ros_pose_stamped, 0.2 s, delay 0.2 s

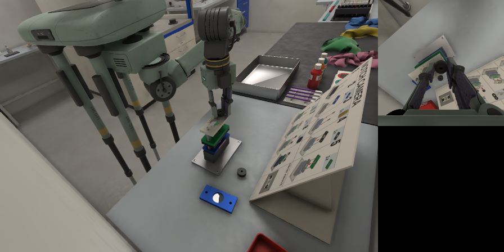R 521 -77 170, 0 0 -100, 67 75 0, 26. Base. Camera 722 -530 532, -46 62 -64, 86 48 -16
pose: {position: {x: 0.5206, y: -0.0769, z: 0.1700}, orientation: {x: -0.356, y: -0.935, z: 0.002, w: 0.001}}
gripper: {position: 0.0263}
base: {forward: 0.0000, left: 0.0000, turn_left: 0.000}

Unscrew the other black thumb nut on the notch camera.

pose: {position: {x: 0.5206, y: -0.0768, z: 0.1710}, orientation: {x: 0.113, y: -0.994, z: 0.002, w: 0.000}}
gripper: {position: 0.0217}
base: {forward: -0.0001, left: 0.0000, turn_left: 0.000}
